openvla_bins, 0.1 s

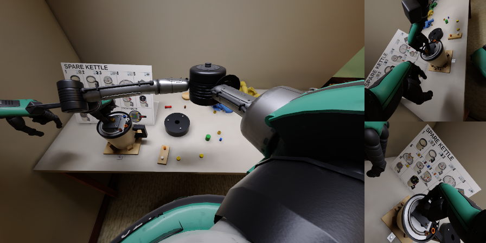R -306 -12 511, -2 62 79, -30 -75 58, 2, tips 11 33 124, 19 56 126, 7 45 70, -10 41 62, -22 40 56. L -458 26 438, -4 63 78, -75 49 -43, 22, tips 15 -21 124, 15 -73 125, 6 -43 74, -10 -40 66, -21 -39 60. Base. Head -32 48. Camera 567, 3 -63 -77

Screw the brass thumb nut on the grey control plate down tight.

128 128 128 128 128 128 0 129 128 128 128 128 128 128 128 128 128 128 128 128 128 128 128 128 128 128 128 128 59 128 128 128 128 128 128 128 128 128 128 128 128 128 128 128 128 128 128 128 128
